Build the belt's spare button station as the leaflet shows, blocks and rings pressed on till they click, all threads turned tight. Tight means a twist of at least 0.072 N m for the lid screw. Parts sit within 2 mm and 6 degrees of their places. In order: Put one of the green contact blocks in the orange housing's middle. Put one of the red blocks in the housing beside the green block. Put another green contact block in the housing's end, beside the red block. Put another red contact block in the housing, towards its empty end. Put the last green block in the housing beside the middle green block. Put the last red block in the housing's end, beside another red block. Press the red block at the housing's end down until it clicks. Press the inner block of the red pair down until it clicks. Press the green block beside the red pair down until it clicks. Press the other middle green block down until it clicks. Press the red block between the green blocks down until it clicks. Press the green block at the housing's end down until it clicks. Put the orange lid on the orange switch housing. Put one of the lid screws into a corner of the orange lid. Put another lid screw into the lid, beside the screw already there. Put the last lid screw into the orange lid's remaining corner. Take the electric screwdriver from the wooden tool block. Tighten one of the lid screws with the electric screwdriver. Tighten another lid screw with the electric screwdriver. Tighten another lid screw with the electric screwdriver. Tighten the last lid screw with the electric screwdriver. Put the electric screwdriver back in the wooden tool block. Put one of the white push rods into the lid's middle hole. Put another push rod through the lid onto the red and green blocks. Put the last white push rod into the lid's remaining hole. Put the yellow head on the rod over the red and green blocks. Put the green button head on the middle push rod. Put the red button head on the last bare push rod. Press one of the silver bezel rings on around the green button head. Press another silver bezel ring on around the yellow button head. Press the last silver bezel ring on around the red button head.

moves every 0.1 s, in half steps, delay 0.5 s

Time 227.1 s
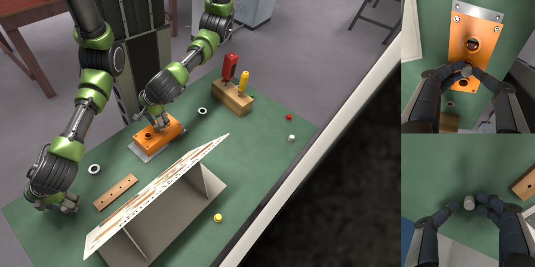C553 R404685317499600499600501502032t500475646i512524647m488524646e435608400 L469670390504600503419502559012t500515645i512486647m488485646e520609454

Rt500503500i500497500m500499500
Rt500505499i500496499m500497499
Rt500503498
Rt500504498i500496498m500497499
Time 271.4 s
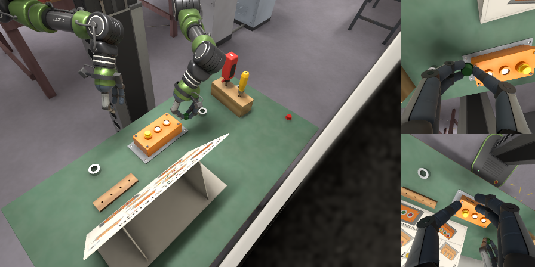C553 R437646390500600500515500599024t500479645i512520647m488520647e359588439 L488662395498600500407498463013t500516645i512486647m488485646e492608486

L500522502
hold
hold
hold
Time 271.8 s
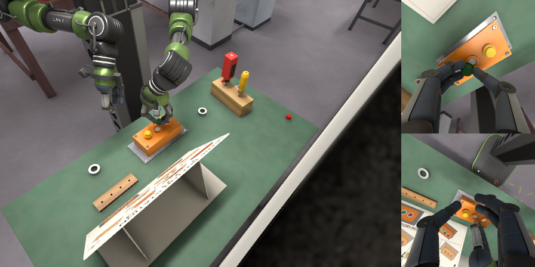C553 R437646390500600500515500599024t500479645i512520647m488520647e359588439 L468665389504600501400504498013t500516645i512486647m488485646e489606476

hold
hold
hold
hold
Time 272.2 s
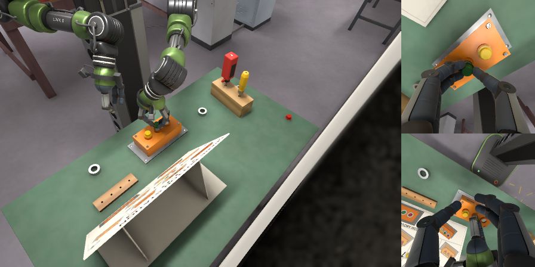C553 R437646390500600500515500599024t500479645i512520647m488520647e359588439 L469667390503600500400504497013t500516645i512486647m488485646e489606476

hold
hold
hold
L500500504
